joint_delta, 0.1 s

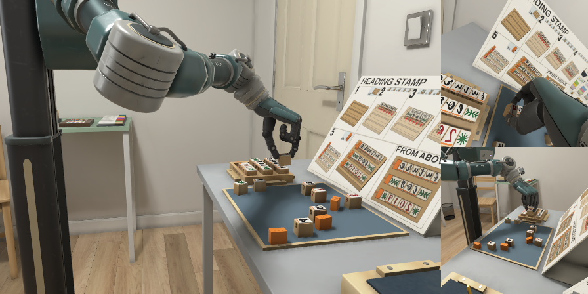R joints 34 59 -56 124 21 -74 70, 492 -192 89, 9 0 -100, 99 -14 9, 11, tips 15 29 124, 16 64 125, 7 45 63, -10 43 56, -22 42 51. Torso joints 727. Base. Camera 196 -936 263, 19 96 -20, 98 -19 0

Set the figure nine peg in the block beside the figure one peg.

R488447478543438444516489t502521493i503480492m500499500r500500500l501499500 B500500500
